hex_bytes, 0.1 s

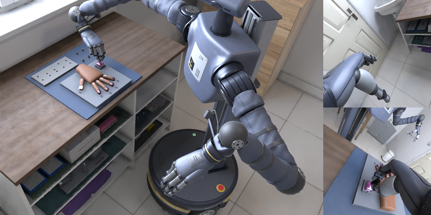R -223 956 1213, 12 98 -17, 70 -20 -69, 6, tips 15 36 125, 24 57 125, 7 57 126, -10 43 56, -22 42 51. L 131 800 472, 0 100 0, 95 0 31, 96, tips 15 12 123, 21 -106 124, 4 -106 125, -13 -107 122, -28 -104 102. Base. Camera 1032, 6 73 69, 100 -8 0

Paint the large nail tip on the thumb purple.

8088137B7800800800FFF800800800800800800800800800800800800800800800800800800800800800000800800800800800800800800800800800800800800800800800800
